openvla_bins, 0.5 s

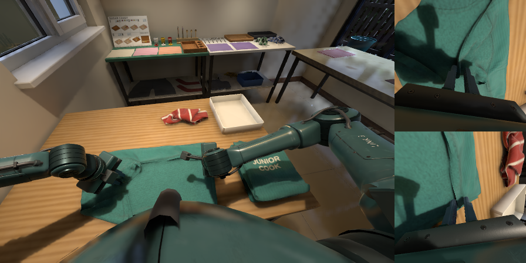R 32 106 575, -10 12 99, -7 -99 12, 18. L -281 167 504, 6 48 87, 40 -81 42, 19. Base. Head -10 46. Camera 1313, 0 -69 -72

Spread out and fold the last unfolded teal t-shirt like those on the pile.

129 126 119 128 128 128 64 127 123 121 128 128 128 66 128 128 128 128 128
